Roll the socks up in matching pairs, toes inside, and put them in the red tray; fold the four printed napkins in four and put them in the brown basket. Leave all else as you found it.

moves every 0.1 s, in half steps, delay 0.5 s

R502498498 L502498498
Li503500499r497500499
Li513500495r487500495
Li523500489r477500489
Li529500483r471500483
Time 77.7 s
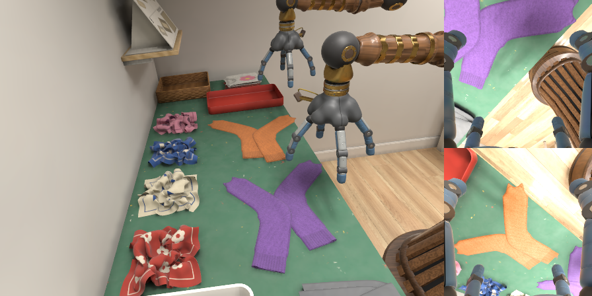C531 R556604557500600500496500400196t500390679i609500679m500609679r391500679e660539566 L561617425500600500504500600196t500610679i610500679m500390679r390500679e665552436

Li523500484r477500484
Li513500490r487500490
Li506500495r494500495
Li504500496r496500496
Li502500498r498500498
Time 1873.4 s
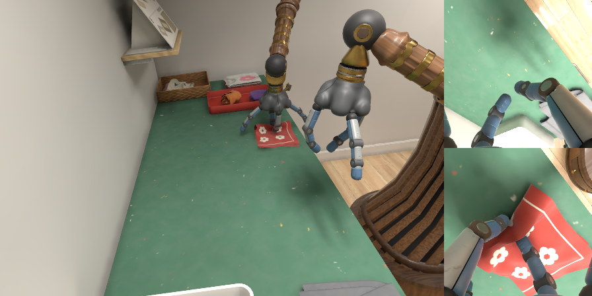C531 R540654536499599513509513401021t500469687i639500661m500509678r361500661e579524603 L556605413482598499598518509016t500506676i639500661m500470679r360500660e655582377

Rt500511497
Rt500511496
Rt500512496
Rt500512496
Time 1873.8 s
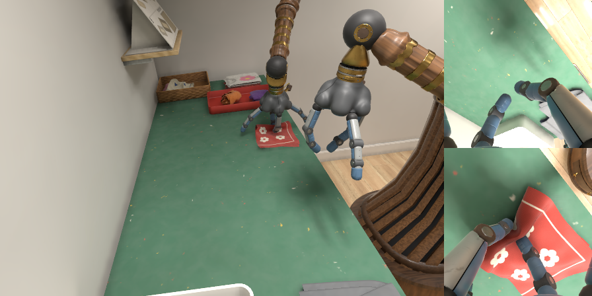C531 R540654536499599515509515402013t500477686i640500661m500509678r361500661e579524602 L556605413482598499598518509016t500506676i639500661m500470679r360500660e655582377

hold
R504502496
hold
hold
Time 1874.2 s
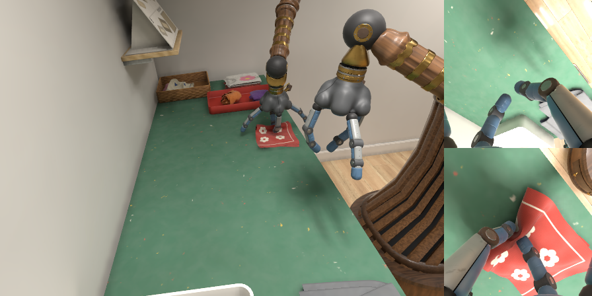C531 R540654536499599515509515402009t500482685i639500661m500511679r361500661e579524602 L556605414482598499598518509016t500506676i639500661m500470679r360500660e655582377

hold
hold
Rt500513491m499492494
Rt500504496
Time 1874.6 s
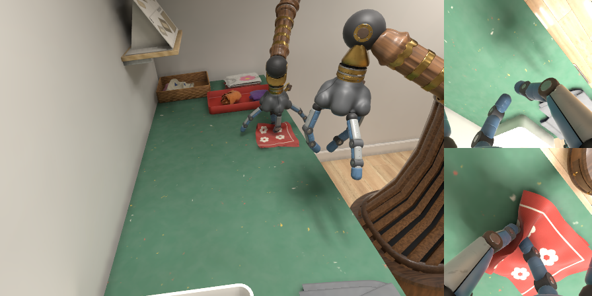C531 R540654535499599515509515401001t500489683i639500661m501510678r361500661e579524602 L556605413482598499598518509016t500506676i639500661m500470679r360500660e655582377

Rt500503496
Rt500507494
Rt500509493m499493496
hold
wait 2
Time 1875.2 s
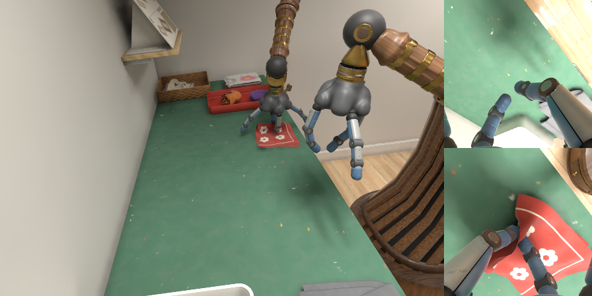C531 R540655535499599514509514401000t500488682i639500661m501508676r361500661e579525602 L556605413482598499598518509016t500506676i639500661m500470679r360500660e655582377

hold
R502488500496500500500
R502476500492498501500
R502472502490498499500e505484522
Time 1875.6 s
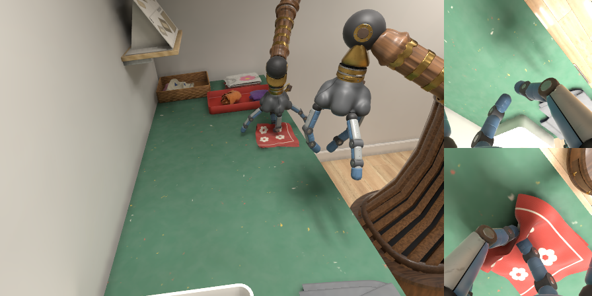C531 R540655535499599514509514401000t500488680i640500661m500508676r361500661e579525602 L556605413482598499598518509016t500506676i639500661m500470679r360500660e655582377

R502472500490500499500
R500472500490500499500
R502474500490500499500
R500474500490500499500
R502472498492500499500
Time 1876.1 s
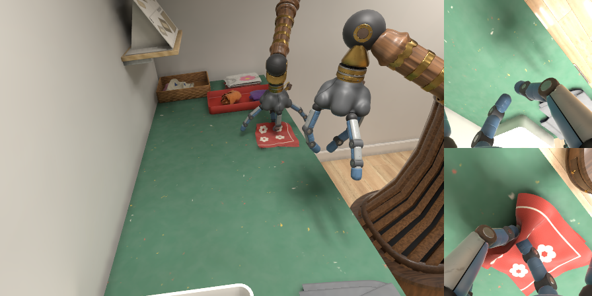C531 R540651535499599511510511401000t500488680i639500661m500508676r361500661e580522606 L556605413482598499598518509016t500506676i639500661m500470679r360500660e655582377

R504470494
R503470488498500500500
R503470484e492484495
R503470486e489484491
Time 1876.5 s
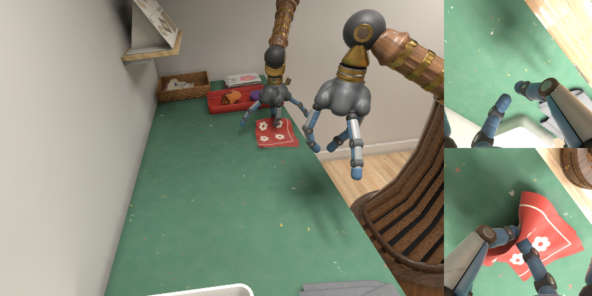C531 R540646535499600503510503401000t500488680i639500661m500508676r361500661e582520612 L556605413482598499598518509016t500506676i639500661m500470679r360500660e655582377

R503468486e492484493
R503470486e494488494
R501482492e496492496
R502494498
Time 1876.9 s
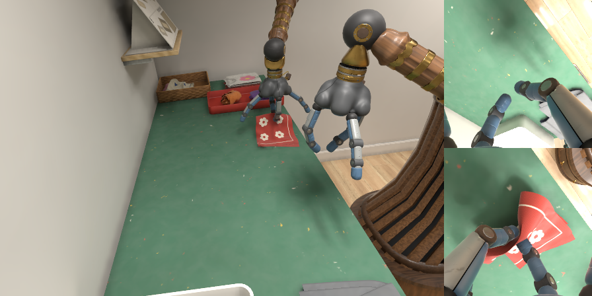C531 R540639533500600500510500400000t500488680i639500661m500508676r361500661e582516613 L556605414482598499598518509016t500506676i639500661m500470679r360500660e655582377

hold
hold
hold
hold
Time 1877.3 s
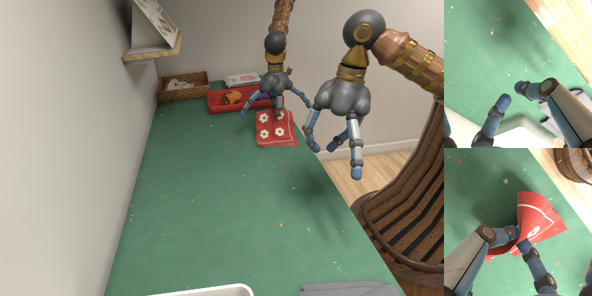C531 R540633530500600500510500400000t500488680i639500661m500508676r361500661e581513612 L556605413482598499598518509016t500506676i639500661m500470679r360500660e655582377

hold
R504486494
R503472486
R505468484
R505468484
R503468484
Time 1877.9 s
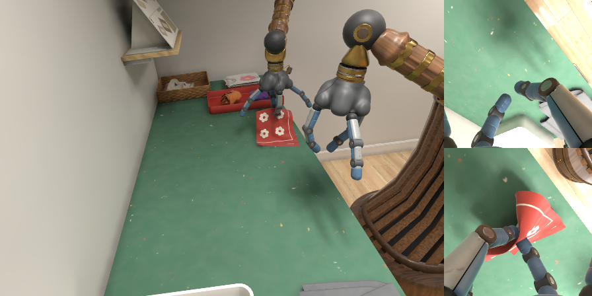C531 R541633530500600500510500400000t500488680i639500661m500508676r361500661e581513612 L556605413482598499598518509016t500506676i639500661m500470679r360500660e655582377

R503468486
R501468492e494480496
R500466498e496478500
R500464500e496480498
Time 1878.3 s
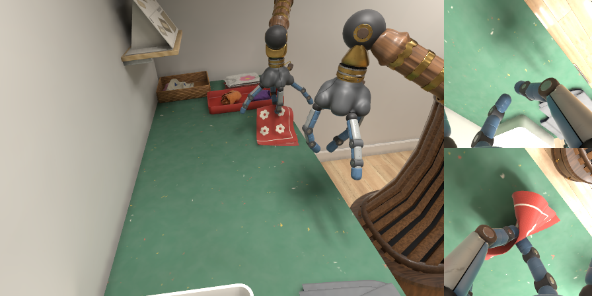C531 R541627526500600500510500400000t500488680i639500661m500508676r361500661e580510612 L556605413482598499598518509016t500506676i639500661m500470679r360500660e655582377

R500464500
R500466500
R498466502500502500500
R497474508500510500500
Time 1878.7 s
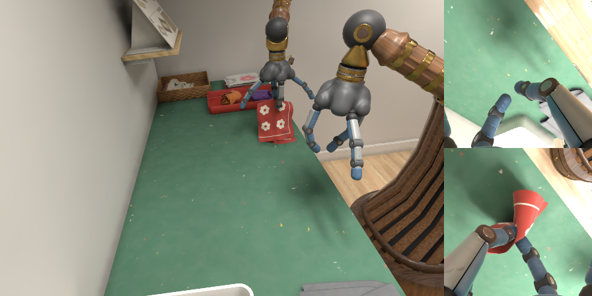C531 R541620524500600500510500400000t500488680i639500661m500508676r361500661e579506611 L556605413482598499598518509016t500506676i639500661m500470679r360500660e655582377

R497484516500518500500
R495486518500522500500
R493486518500524500500e504496508
R493486520500522500500e504496508
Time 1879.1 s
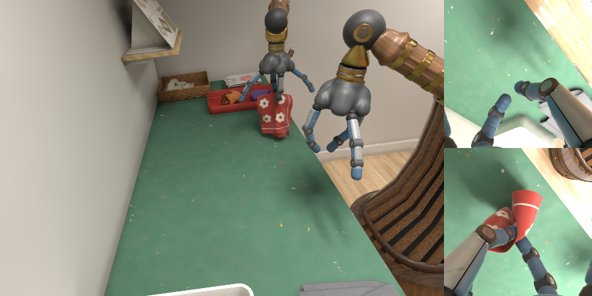C531 R540612524500600500509500400000t500488680i639500661m500508676r361500661e579501612 L556605413482598499598518509016t500506676i639500661m500470679r360500660e655582377

R495486520500522500500e507494512
R495486518500522500500e507496512
R493486518500522500500e507494512
R495486520500522500500
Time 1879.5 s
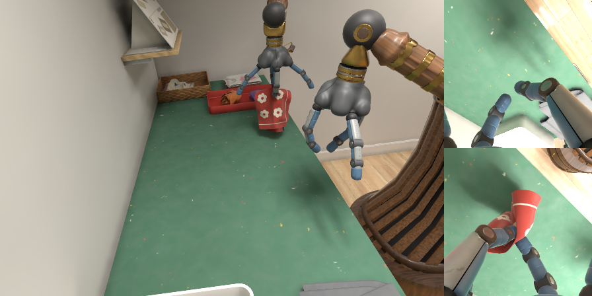C531 R539609528500600500493500400000t500488680i639500661m500508676r361500661e581500615 L556605414482598499598518509016t500506676i639500661m500470679r360500660e655582377

R495486520500522500500
R495488518500522500500
R493486518500522500500
R493486518500522500500
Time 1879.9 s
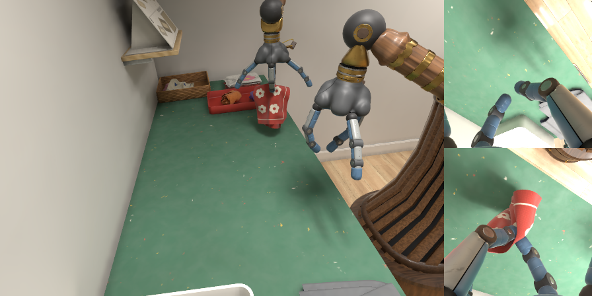C531 R537607532500600500476500403000t500488680i639500661m500508676r361500661e582498619 L556605413482598499598518509016t500506676i639500661m500470679r360500660e655582377

R495486518500522500500
R495486518500522500500e502494504
R495486518500522500500e502492504
R493486518500522500500
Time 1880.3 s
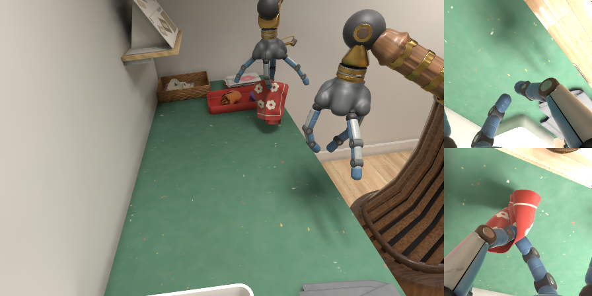C531 R535604536500600500460500408000t500488680i639500661m500508676r361500661e585498622 L556605414482598499598518509016t500506676i639500661m500470679r360500660e655582377

R493486520500522500500
R495490522500522500500
R496494526500522500500
R496496528500524500500
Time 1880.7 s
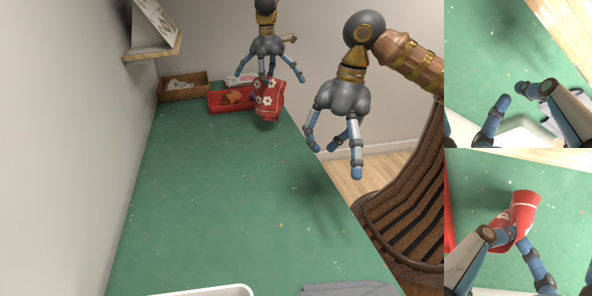C531 R534601540500600500445500417000t500488680i639500661m500508676r361500661e586496624 L556605414482598499598518509016t500506676i639500661m500470679r360500660e654582377

R496498528500524500500
R496498526500522500500e506498508
R496496526500522500500
R496496526500522500500
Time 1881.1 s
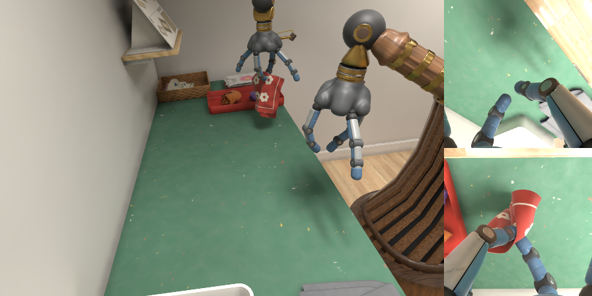C531 R532599545500600500431500428000t500488680i639500661m500508676r361500661e589496627 L556605414482598499598518509016t500506676i639500661m500470679r360500660e655582377

R496496526500522500500
R496496528500522500500
R496496528500522500500
R496496526500522502500
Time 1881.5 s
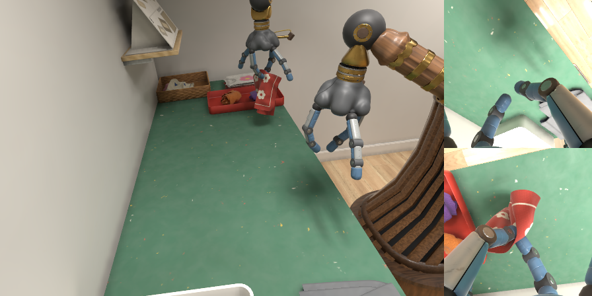C531 R531599552500600500419500441000t500488680i639500661m500508676r361500661e591495630 L556605414482598499598518509016t500506676i639500661m500470679r360500660e655582377

R496496526502522502500e504500504
R496496526502522500500e502496502
R496496526500522500500e506498508
R496498526500522500500e509504509
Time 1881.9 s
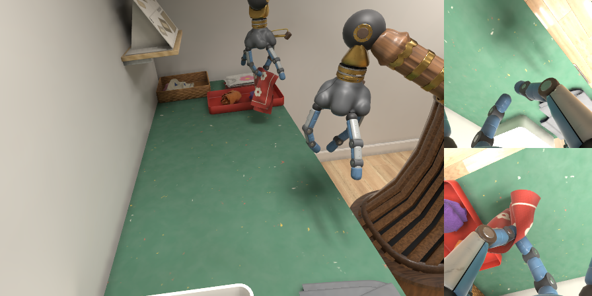C531 R529598558500600499410500456000t500488680i639500661m500508676r361500661e594496634 L556605414482598499598518509016t500506676i639500661m500470679r360500660e655582377

R496496526500522500500e506506506
R494494526500522500500e506498506
R498496524500520500500
R499498514500512500500
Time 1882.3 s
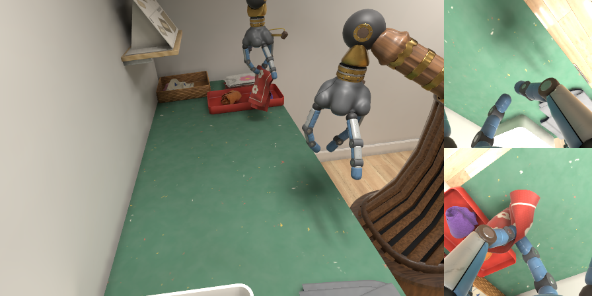C531 R528598564500600500404500472000t500488680i639500661m500508676r361500661e597495636 L556605414482598499598518509016t500506676i639500661m500470679r360500660e655582377

hold
R502498500
hold
hold
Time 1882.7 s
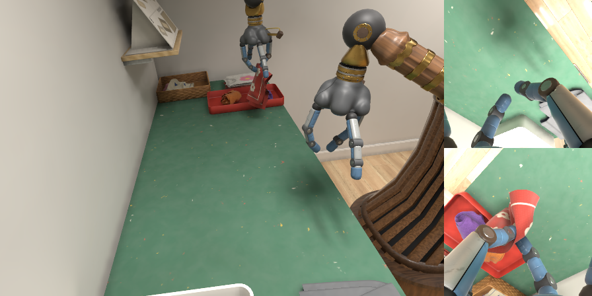C531 R527598570500600500401500489000t500488680i639500661m500508676r361500661e599495638 L556605414482598499598518509016t500506676i639500661m500470679r360500660e655582377

hold
hold
hold
hold
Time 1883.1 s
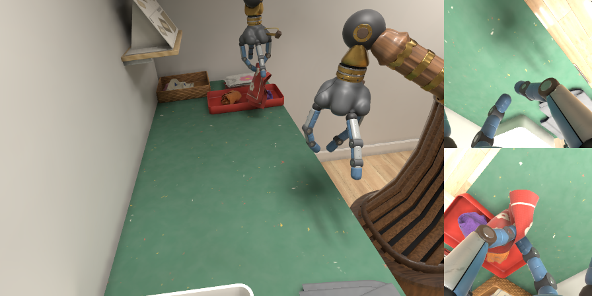C531 R526598570500600500400500490000t500488680i639500661m500508676r361500661e599495638 L556605414482598498598518509016t500506676i639500661m500470679r360500660e655582377

hold
hold
hold
hold
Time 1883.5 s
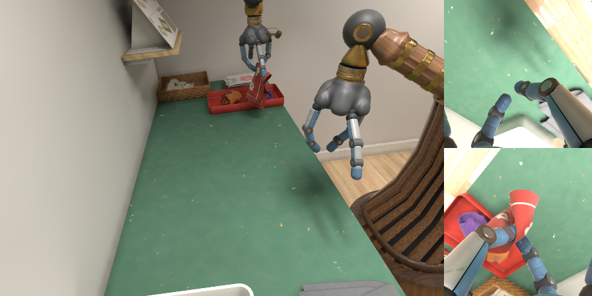C531 R526597570500600500400500490000t500488680i639500661m500508676r361500661e599495638 L556605414482598498598518509016t500506676i639500661m500470679r360500660e655582377

hold
hold
hold
hold
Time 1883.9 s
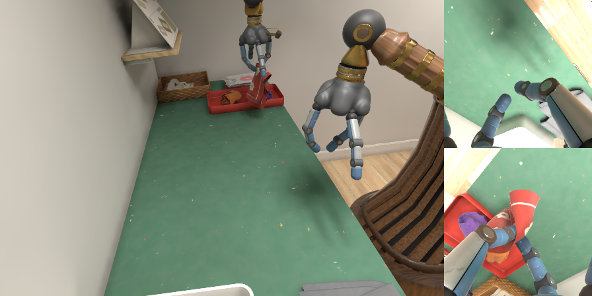C531 R526597570500600500400500490000t500488680i639500661m500508676r361500661e599495638 L556605414482598498598518509016t500506676i639500661m500470679r360500660e655582377

hold
hold
hold
hold
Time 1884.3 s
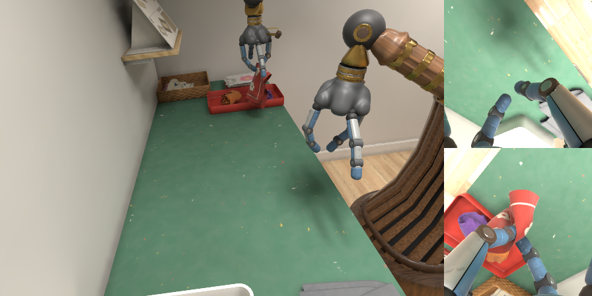C531 R526597570500600500400500490000t500488680i639500661m500508676r361500661e599495638 L556605414482598498598518509016t500506676i639500661m500470679r360500660e655582377

hold
hold
hold
hold
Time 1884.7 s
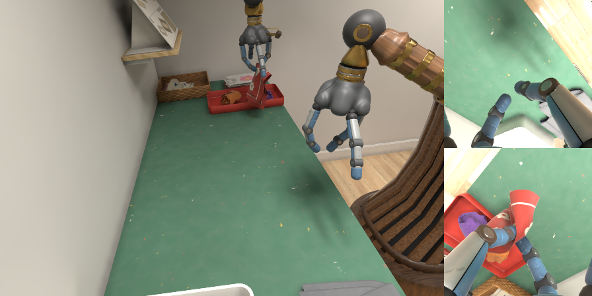C531 R526597570500600500400500490000t500488680i639500661m500508676r361500661e599495638 L556605414482598498598518509016t500506676i639500661m500470679r360500660e655582377

hold
hold
hold
hold
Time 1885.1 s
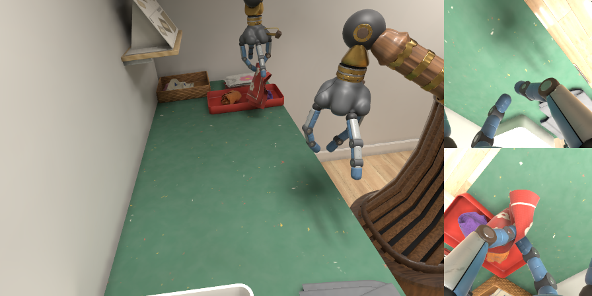C531 R526597570500600500400500490000t500488680i639500661m500508676r361500661e599495638 L556605414482598498598518509016t500506676i639500661m500470679r360500660e655582377

hold
hold
hold
R502490502
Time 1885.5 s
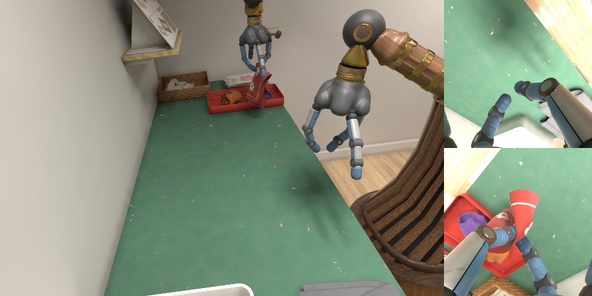C531 R526597570500600500400500490000t500488680i639500661m500508676r361500661e599495638 L556605414482598498598518509016t500506676i639500661m500470679r360500660e655582377

R502482504
R502478504
R502480504500502500500
R502486504
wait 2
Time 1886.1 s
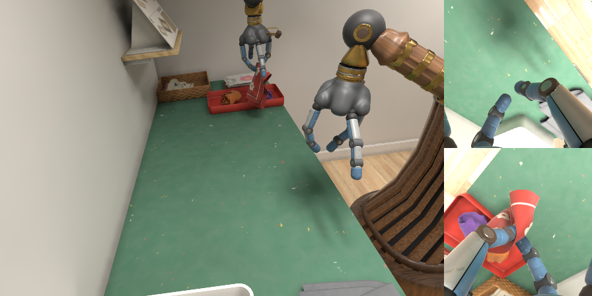C531 R526596571500600500400500490000t500488680i639500661m500508676r361500661e600494639 L556605414482598498598518509016t500506676i639500661m500470679r360500660e655582377

hold
hold
hold
Ri493500505r511500508
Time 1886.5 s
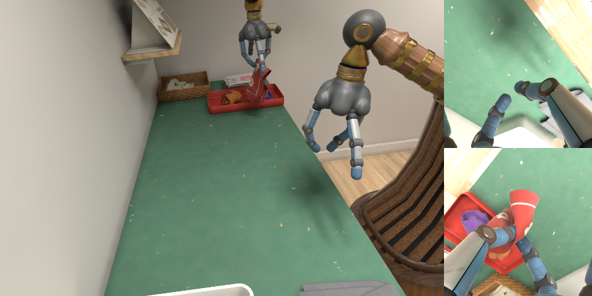C531 R526593572500600500400500491000t500488680i639500661m500508676r361500661e601493639 L556605414482598498598518509016t500506676i639500661m500470679r360500660e655582377

Ri487500509r516500510
Ri484500510r516500510
Ri484500509r517500509
Ri483500508r517500508
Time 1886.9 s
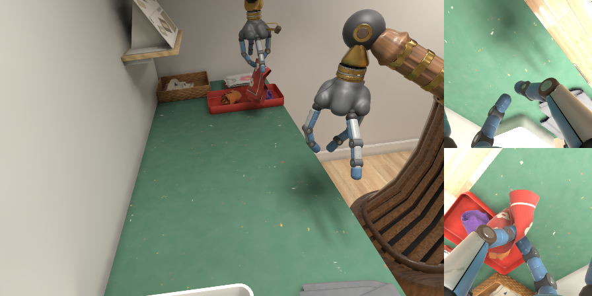C531 R526593572500600500400500491000t500488680i639500661m500508676r361500661e600493639 L556605414482598498598518509016t500506676i639500661m500470679r360500660e655582377

Ri483500507r516500506
Ri485500505r512500504
Ri488500503r508500502
Ri491500502r507500501
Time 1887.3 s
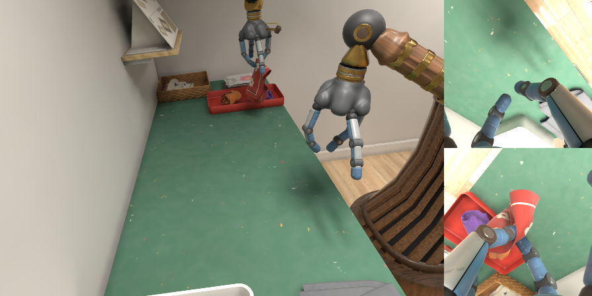C531 R526593572500600500400500491000t500488680i624500671m500508676r379500672e600493639 L556605414482598498598518509016t500506676i639500661m500470679r360500660e655582377

Ri492500501r506500500
Ri493500501r506500500
Ri494500500r506500500
Ri495500500r506500500
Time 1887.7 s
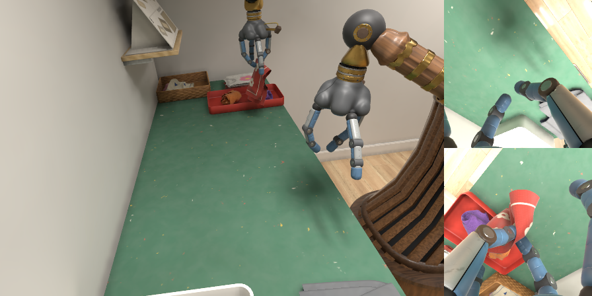C531 R526593572500600500400500491000t500488680i605500678m500508676r396500679e600493639 L556605414482598498598518509016t500506676i639500661m500470679r360500660e655582377

hold
B504495500
B510486500
B517476500
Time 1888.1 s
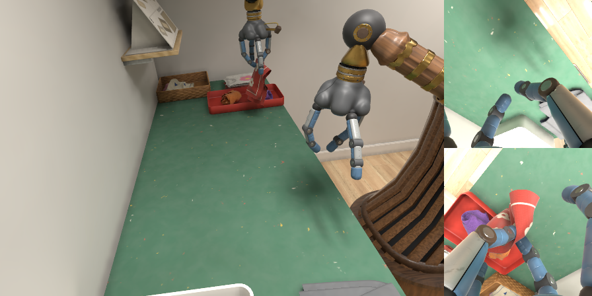C531 R526593572500600500400500491000t500488680i596500679m500508676r404500679e600493639 L556605414482598498598518509016t500506676i639500661m500470679r360500660e655582377

B523467500
B529459500
B533453500
L502498502 B536450500
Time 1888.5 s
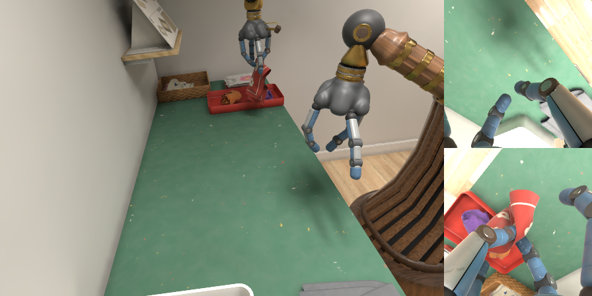C531 R525592573500600500400500491000t500488680i593500679m500508676r407500679e598493642 L555605415482598499598518509016t500506676i639500661m500470679r360500660e652582379

B536448500
B536449499
B534452499
B531457500
